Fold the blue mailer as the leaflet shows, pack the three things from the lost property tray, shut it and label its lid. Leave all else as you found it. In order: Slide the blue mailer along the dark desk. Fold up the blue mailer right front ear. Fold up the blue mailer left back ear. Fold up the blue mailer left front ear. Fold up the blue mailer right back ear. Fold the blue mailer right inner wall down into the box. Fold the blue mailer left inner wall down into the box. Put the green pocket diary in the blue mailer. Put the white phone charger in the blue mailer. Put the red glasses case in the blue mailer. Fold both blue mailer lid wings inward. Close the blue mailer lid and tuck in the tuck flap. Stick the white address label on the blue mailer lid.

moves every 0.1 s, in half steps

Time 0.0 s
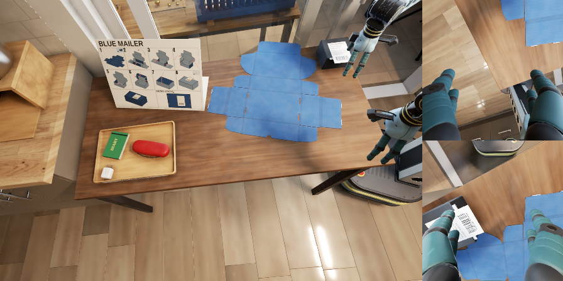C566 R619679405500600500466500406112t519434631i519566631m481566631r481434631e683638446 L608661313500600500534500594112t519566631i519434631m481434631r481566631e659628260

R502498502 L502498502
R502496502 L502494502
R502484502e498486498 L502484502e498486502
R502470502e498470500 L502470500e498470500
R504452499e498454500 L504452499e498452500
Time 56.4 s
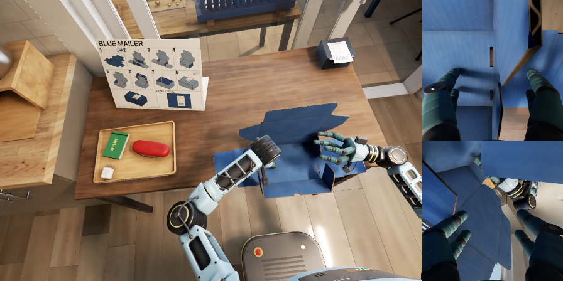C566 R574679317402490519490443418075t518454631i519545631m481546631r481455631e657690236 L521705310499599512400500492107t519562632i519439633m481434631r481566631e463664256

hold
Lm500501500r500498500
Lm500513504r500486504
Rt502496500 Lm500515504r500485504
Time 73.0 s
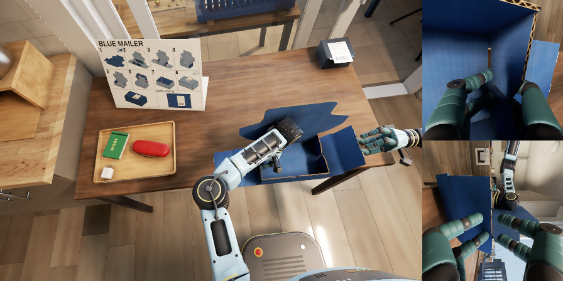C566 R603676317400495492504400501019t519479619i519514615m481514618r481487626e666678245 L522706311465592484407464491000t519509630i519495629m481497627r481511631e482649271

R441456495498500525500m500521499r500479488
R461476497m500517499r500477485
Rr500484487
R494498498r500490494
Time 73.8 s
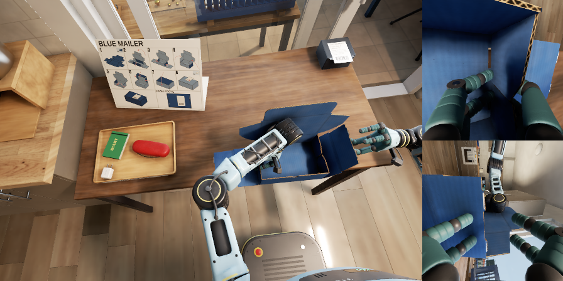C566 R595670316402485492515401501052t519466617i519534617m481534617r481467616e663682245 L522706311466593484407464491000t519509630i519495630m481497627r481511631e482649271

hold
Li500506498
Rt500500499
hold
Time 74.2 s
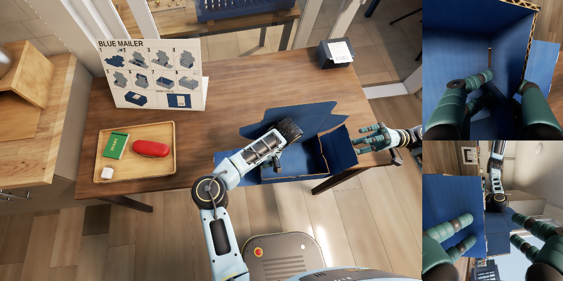C566 R595670316401485492515401501052t519465617i519534617m481534617r481466617e663682245 L522706311466593484407464491000t519509630i519494630m481497627r481511632e482649271

L497506495497500503500r500492497
L494512492496500505500e508500503
R485492495501500504500t500499501 L494514492496500505500e506496502
R467484491499500508500 L494512492496500505500
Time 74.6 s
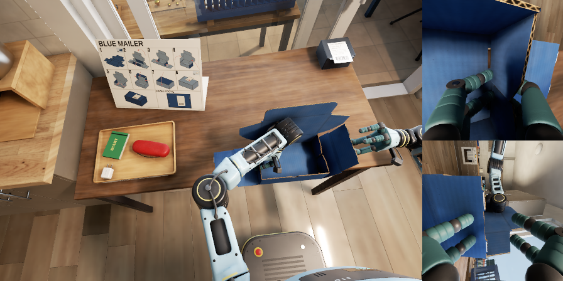C566 R595670316402484492516401501052t519466617i519534617m481534617r481466617e663682245 L522706310465592484407463491000t519509630i519494629m481497627r481511632e482648271

R451482488500500513500
R444486490499500515500
R448494493500500513500
R453498495499500510500
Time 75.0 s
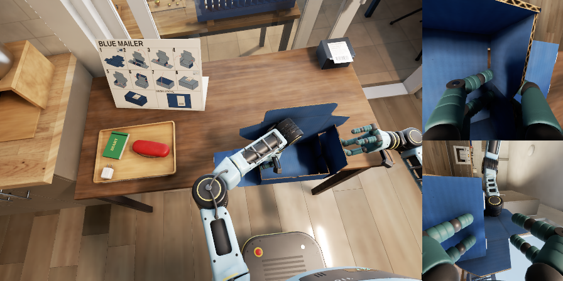C566 R587668315403477492523403502052t519466617i519534617m481534617r481466617e659685245 L521706310465592484407463491000t519509630i519494629m481497627r481511632e482648271

R468510496 Li500505499
R480524497t500499500
R490540499500500500500 Lr500493498
R494548498501500498500
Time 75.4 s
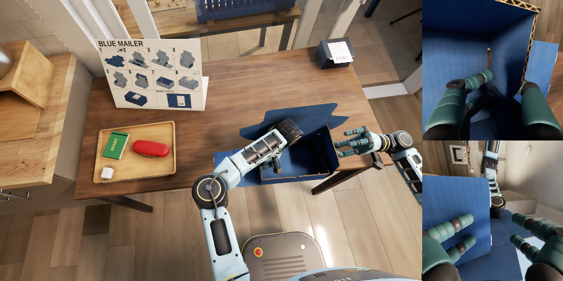C566 R583671315404474492526403502052t519466617i519534617m481534617r481466617e656688245 L521706310465592484407463491000t519508630i519494629m481497627r481511632e482648271

R496548499501500492500e499500502
R496544499500500487500
R496530499502500488500
R496518499501500492500
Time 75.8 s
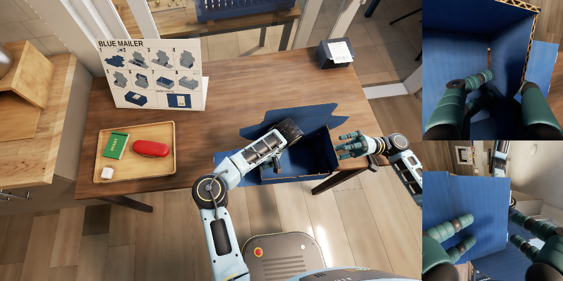C566 R583679314402479492521402502051t519466617i519534617m481534617r481466617e656688245 L521706310465592484407463491000t519508630i519494629m481497627r481511632e482648271

Rt499498500r500499501
hold
Rr500498501
hold
R494500498501500498500t501506495i500494495m500493495r500505495
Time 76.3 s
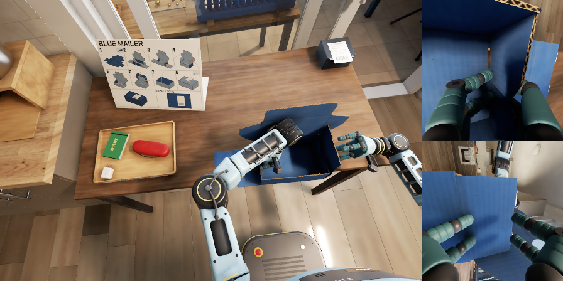C566 R583680314402481492519402502052t518466617i519534617m481534617r481467617e656687245 L521706310465592484407463491000t519508630i519494629m481497627r481511632e482648271

R490506499502500488500
R484512497502500475500t501506495i500494495m500494495r500505495
R482518496504500463500t500503497i500496496m500496496r500504496
R480522496504500457500t500504498i500493497m500493497r500507497
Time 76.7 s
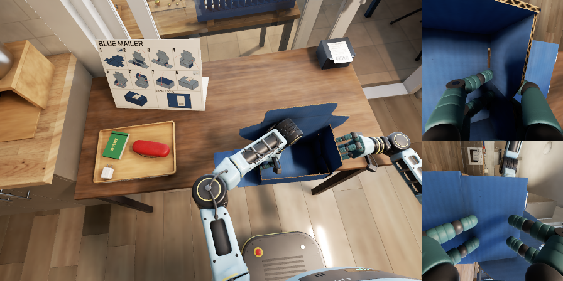C566 R581682314401493492507400501038t519473611i519528612m481528612r481473611e658685246 L521706310465592484407463491000t519508630i519494629m481497627r481511632e482648271

R482524498505500449500t500510495i500485492m500485492r500514493
R484524499505500442500t500511494i500483491m500483491r500516492
R486522497505500434500t500500499i500501500m500501500r500498500e535442533
R484520497506500430500t500493503i500510504m500512505r500490504
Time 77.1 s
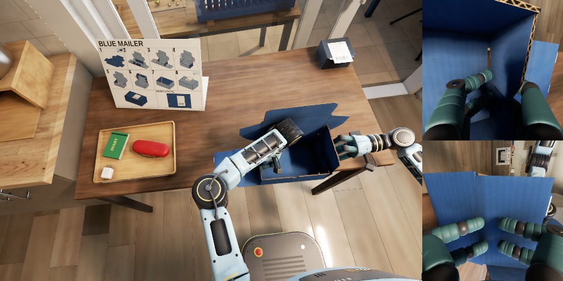C566 R578687314403525492475403498016t519482607i519514605m481514605r481486605e663678249 L521706310465592484407463491000t519508630i519494629m481497627r481511632e482648271

R484516497505502436500i500514506m500517507
R486508497504502457500i500513505m500516506
R490502499i500509503m500512504
Ri500507503m500510504
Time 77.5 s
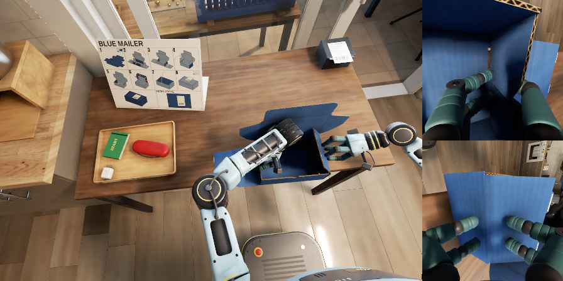C566 R577689314414551494449414496036t519474610i519526610m481526610r481474610e666672254 L522706310465592484407463491000t519508630i519494630m481497627r481511632e482648271

Ri500506502
hold
R498500499500500500500 L498500499500500500500
hold
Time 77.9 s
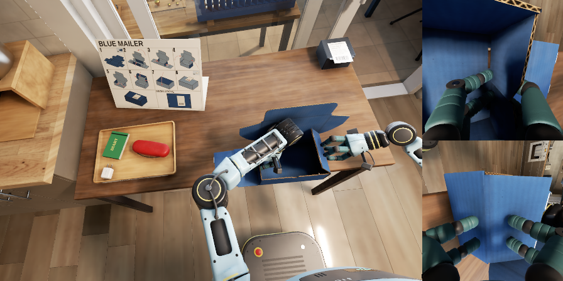C566 R577689314415552494448414496037t519474610i519528612m481528612r481474610e666671254 L522706310465592484407464491000t519508630i519494630m481497627r481511632e482648271

Ri500504500m500507501
Ri500503500
Rm500506500
Ri500503499 L497504497
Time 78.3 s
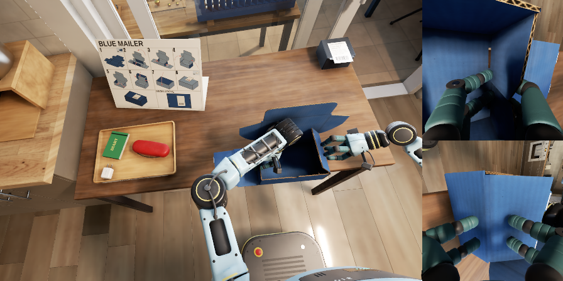C566 R577689314415552494448414496038t519474610i519528612m481528612r481474610e666671254 L522706310466593484407464491000t519508630i519494630m481497627r481511632e481648271

Ri500502499m500505500 L496510494496500505500
R493502496499498496500 L496512494r500494498e509496503
R489504496500498487500i500500499m500505499 L496512492494500504500m500504499
R481506494500498475500i500500499m500504499
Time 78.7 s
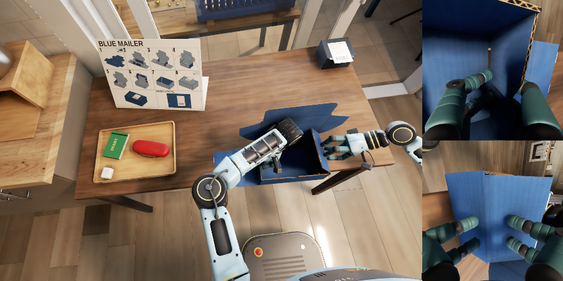C566 R577689314416554494446416496037t519474610i519527611m481528612r481474610e666671255 L521706310465592484407463491000t519508630i519494630m481497627r481511632e482647271

R477508494503498461500
R477510494504498451500
R480512496504498444500
R486514497505500441500i500500501
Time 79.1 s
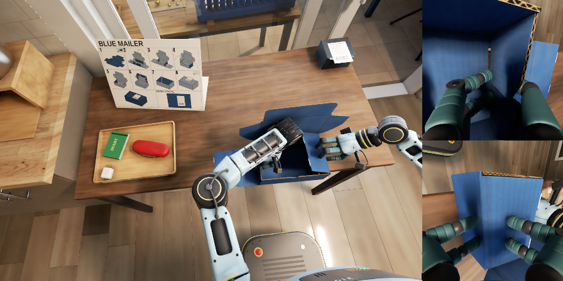C566 R574691313432573494427432494036t519474610i519526610m481526610r481474610e662668262 L521706310465592483407463491000t519508630i519494630m481497627r481511632e482647271

R490518499505500441500i500501501
R492520499505500441500
R492524499505500441500t500499501m500506501
R494526498504500442500r500499501
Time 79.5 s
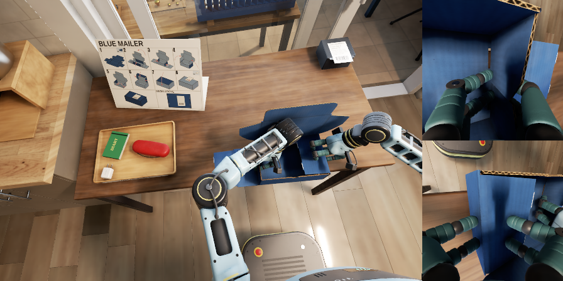C566 R574695313460592497409460492036t519474610i519526610m481526610r481474610e655664271 L521706310465592483407463491000t519508630i519494630m481497627r481511632e482647271

R494530498505500447500
R496532499503500453500
R496532499503500459500t499500500m500502500
R497534497503500467500m500501500
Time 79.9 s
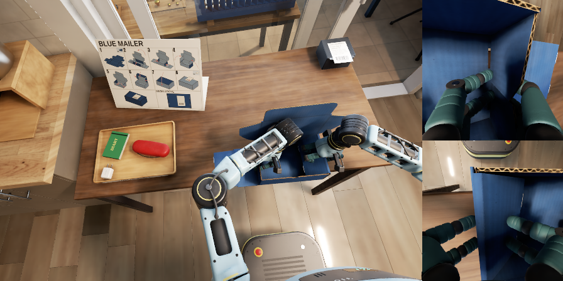C566 R574700313487599499401487492037t519473611i519526610m481527611r481473611e646661277 L521706310465592483407463491000t519508630i519494630m481497627r481511632e482647271

R499534497502500475500
R499534497501498484500
R499532497m500501500
R497526497
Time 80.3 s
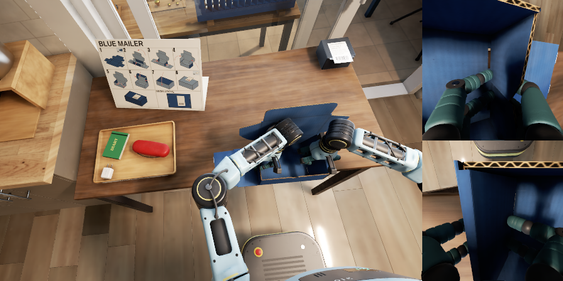C566 R574705313499600500400499492037t518473611i519526611m481527611r481473611e642662278 L521706310465592483407463492000t519508630i519494630m481497627r481511632e482647271

R499516497501500498500m500500499r500501499
hold
Rt501501499
Rm500501500
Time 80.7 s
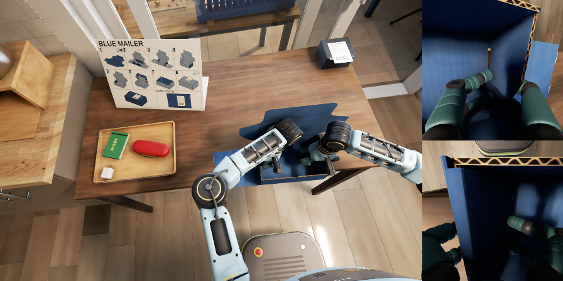C566 R575707313500600500400500492037t518473611i519527611m481526610r481473611e642662278 L521706310465592483407463491000t519508630i519494630m481497627r481511632e482647271

hold
Rt500502499i500497499m500498499r500503499
R499504497t500508497i500488495m500489495r500511495 L497508495
R501506498t500513493i500481489m500481489r500519489 L497506495e506494502
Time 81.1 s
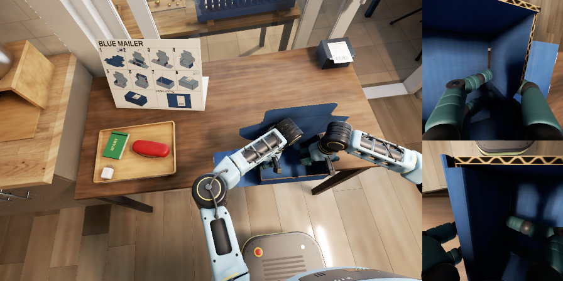C566 R575707313500600500400500492029t519476610i519522609m481522608r481476609e642663278 L521706310465592483407463492000t519508630i519494630m481497627r481511632e482647271

R503506499t500514492i500480487m500481487r500521487 L497504495e509488505
R503504499t500512492i500485489m500486491r500519487 L497502497e509484505
Rt500511494i500490496m500490497r500516490 L497502497
R501496498t500510494i500494500m500492499r500514492
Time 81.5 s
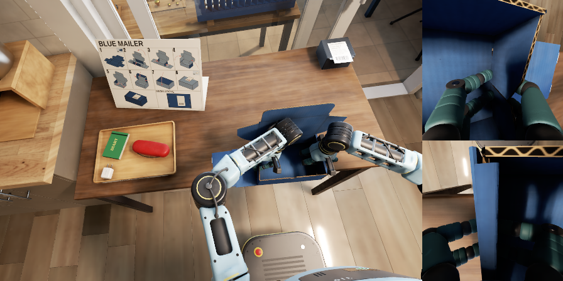C566 R576709314500600500400500492004t519488606i519508602m481508602r481488605e643663277 L521706310465592483407464492000t519508630i519493630m481496628r481511632e481644271

R503494499t500509494i500494500
R504496499m500492498r500513491 L499502496
R504496499i500493497
R505496497m500492496r500513489
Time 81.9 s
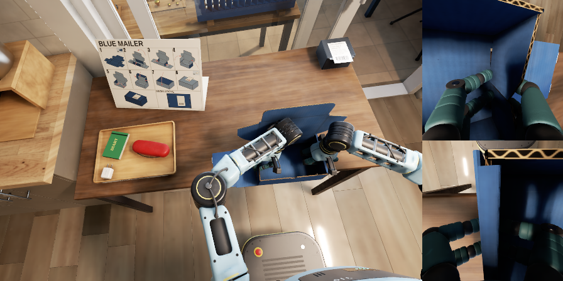C566 R576708314500600500400500492004t519489606i519508604m481508604r481488607e643663277 L521706310465592483407463492000t519508630i519493630m481496628r481511632e481644271

R505496497i500493497
R504494499
R503494499
R503494499
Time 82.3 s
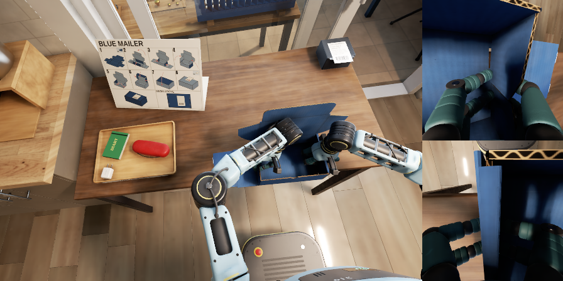C566 R577708314500600500400500492004t519489606i519508604m481508604r481489607e644663277 L521706310465592482407463492000t519508630i519493630m481496628r481511632e482644271

R503494499
R503494499
R503494499
Rt500508493i500494498r500514488
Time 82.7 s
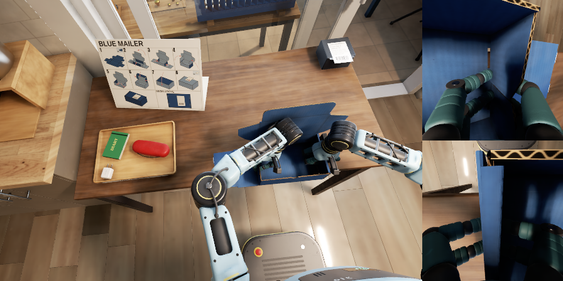C566 R578707314500600500400500492004t519489606i519508604m481508604r481489607e644662277 L521706310465592482407463492000t519508630i519493630m481496628r481511632e482644271

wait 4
R501496496
hold
Rm500492496r500514487
hold
hold
R499504497t500506494i500495500m500493497r500512488
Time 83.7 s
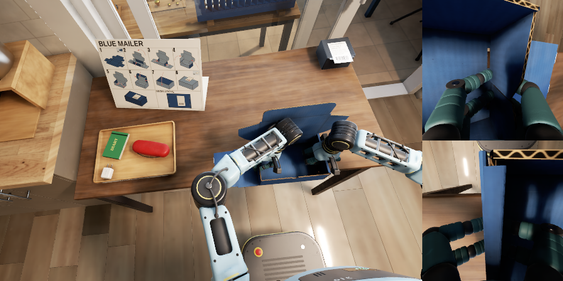C566 R578707313500600500400500492004t519489606i519509605m481508605r481489607e645662277 L521706310465592482407464492000t519508630i519493630m481496628r481511632e482644271

R498512499t500505495i500499501m500496499r500510490
R496518499t500503497i500501503m500498501r500508492
R496520499i500502503m500500501r500507493
R494522498t500502498i500502503m500501502r500506494
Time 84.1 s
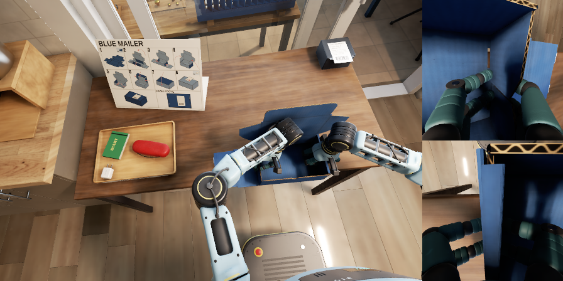C566 R578709313499600500400499492005t519489605i519510607m481509606r481489606e644663277 L521706310465592482407463492000t519508630i519493630m481496628r481511632e482644271

R494526498t500501499r500504496
R494526498r500503499
R494524498i500500499r500501502
R494524498t500499501i500498496m500498498r500500504
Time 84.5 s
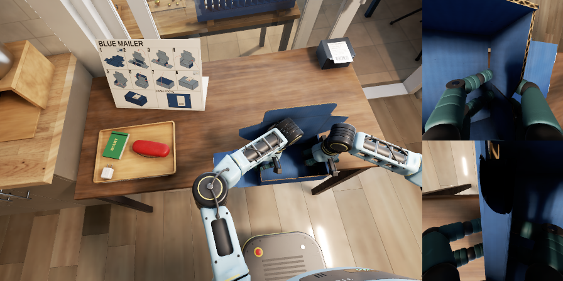C566 R578710314499600501400499492007t519489605i519512609m481511607r481490602e644664276 L521706310465592482407463492000t519508630i519493630m481496628r481511632e482644272

R495526496
Rt500499501
R497526497i500499499m500499499
hold
hold
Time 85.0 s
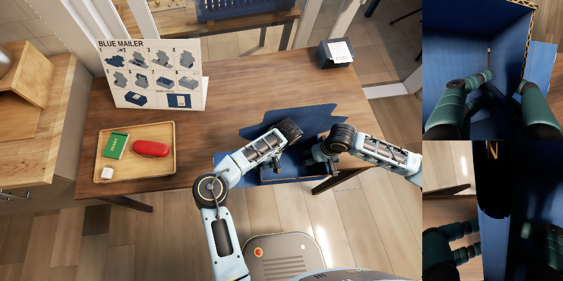C566 R578711314498600501400498492007t519488606i519511606m481511606r481488606e644664276 L521706310465592482407463492000t519508630i519493630m481496628r481511632e482644272

R499522497t500503499i500496497m500495497r500505498 L496502499502502494500i500504499
R499518497t500506496i500490493m500490493r500510493 L495500496505502485500
R501514498t500507495i500489491m500489491r500512492 L495498496508502475500i500505499m500504499
R501512498i500490492r500511492 L493496496508502469500
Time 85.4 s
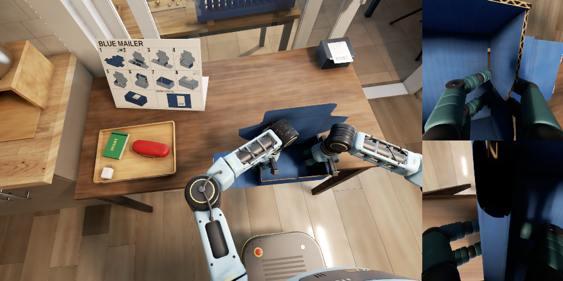C566 R578711314498600500400499492004t519489606i519509606m481509606r481490605e645664276 L521706309474595486404473492000t519507629i519492630m481496628r481511632e478644270

Rm500490492 L493494496510502465500
L493492496512502464500i500507498
L496492494511502468500
L497492495509500473500
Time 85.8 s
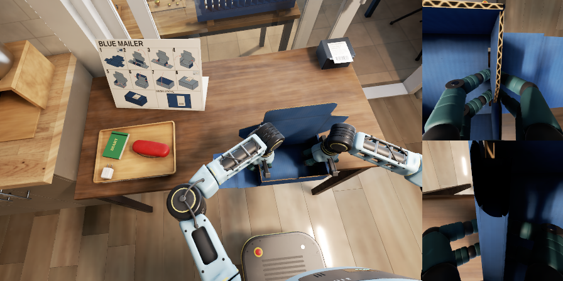C566 R578710314498600500400498492004t519489606i519509606m481509606r481490605e645664276 L520705309493599492401493492000t519505629i519491631m481496629r481511632e467646265

L497494497504500482500
hold
L500498500501500496500
hold
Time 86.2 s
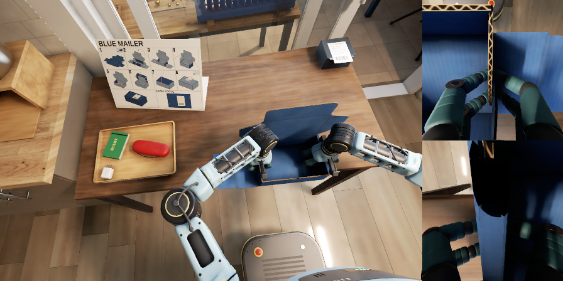C566 R578710314498600500400498492004t519489606i519509606m481509606r481490605e645664276 L520704309499600494400499492000t519505628i519491632m481495629r481511632e463646262

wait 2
Lt500493496i500505498m500502499r500497499
Rm500489491 Lt500509504i500490503m500486505r500511503
Lt500534508i500466505m500463507r500533504
Lt500551505i500454501m500449503r500549500
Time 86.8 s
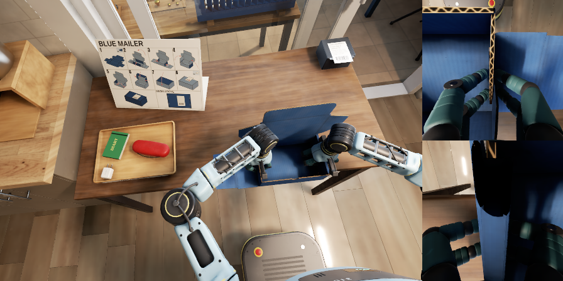C566 R578710314498600500400499492004t519489606i519509606m481509606r481490605e645664276 L520704309500600494400499492016t519514632i519482634m481484633r481520635e463646262

Lt499549500i500452497m500450498r500546496
Lt499533495m500466495
hold
hold
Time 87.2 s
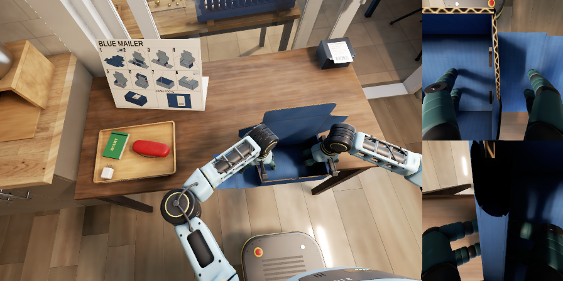C566 R578710314499600500400499492004t519489606i519509606m481509606r481490605e645664276 L521704309499600494400499492111t518564632i519436632m481437632r481564632e463646262

Lt500502499
Lr500501500e501510498
Le506536496
hold
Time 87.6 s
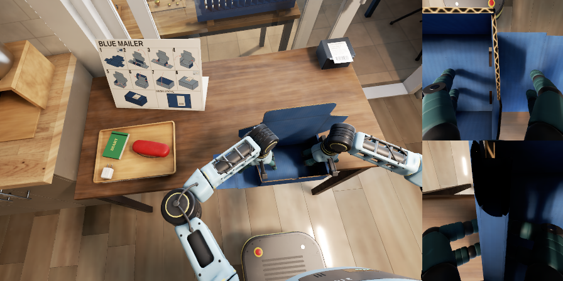C566 R578710314499600500400499492004t519489606i519509606m481509606r481490605e645664276 L521704309499600494400499492112t518566631i519434632m481434631r481566631e463648262

hold
hold
hold
R500500500500500500500
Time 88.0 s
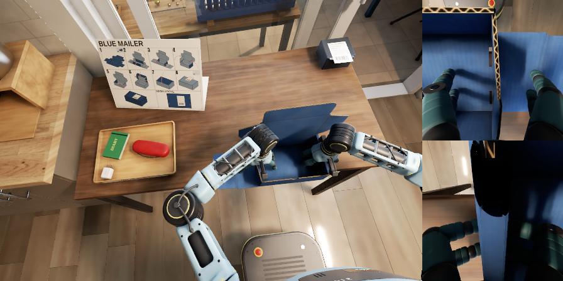C566 R578710314499600500400499492004t519489606i519509606m481509606r481490605e645664276 L521704309499600494400499492112t518566631i519434631m481434631r481566631e464651261

hold
hold
hold
hold
R503508497499500497500 Lt500498500i500502500m500502500r500497500
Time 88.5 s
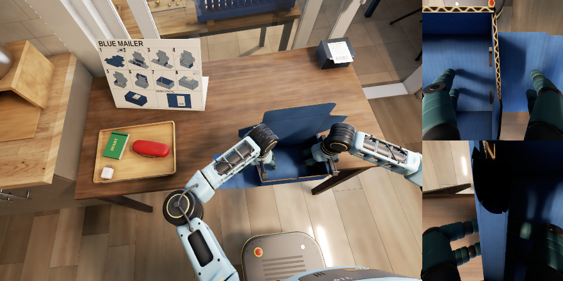C566 R578710314498600501400498491004t519489606i519509606m481509606r481490606e645664276 L520704309499600494400499492112t518566631i519434631m481434631r481566631e463651261

R503514497499502496500 Lt500488500i500512500m500512500r500488500
Rt500505496 Lt500488500e507524498
R503514497 Lt500488500i500510500m500511500r500489500e513548494
R503514497499500497500 Lt500489500i500509499m500510500r500489500e520566490
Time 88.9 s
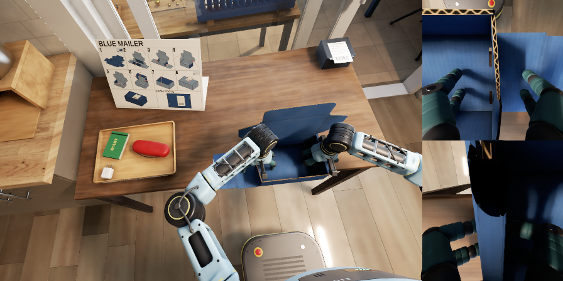C566 R578710314499600501400499492004t519489606i519509606m481510606r481490605e644664276 L520704309500600494400499492090t518552631i519446632m481446632r481554631e464654261

Lt500495500i500509499m500509500r500491500e525570487
L494478500502500494500t500495500i500503500m500504500r500496500e517564480
L478432497507500479500i500504500m500503500r500496500e486534472
L461398496512498464500t500497500i500504500m500503500r500497500
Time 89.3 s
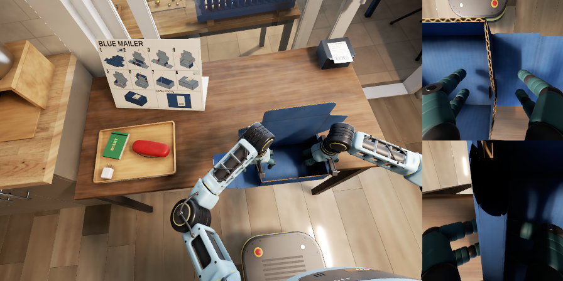C566 R578710314499600500400499492004t519489606i519509606m481510606r481490605e644664276 L519698309507600496401506492078t518546631i519452631m481452632r481547631e466664258

L449396494516498453500t500491500i500514500m500513500r500487500
L441418489515498442500t500498500i500502500m500502500r500498500
L430446481514498433500t500502500r500501500
L424468468514498427500
